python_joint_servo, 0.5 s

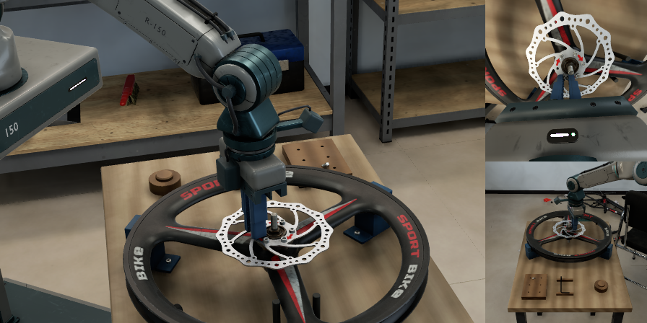R joints 28 60 23 63 -22 61 -55, 697 -189 107, 1 1 -100, 77 -64 0, 9. Torso joints 556. Camera 1099 -1018 745, -39 77 -50, 90 43 -5
arm.servo_j([0.488, 1.046, 0.402, 1.092, -0.387, 1.068, -0.964])
arm.gripper.move(0.009)
torso.move(0.556)

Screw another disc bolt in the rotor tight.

arm.servo_j([0.426, 1.029, 0.276, 1.089, -0.264, 1.053, -0.323])
arm.gripper.move(0.000)
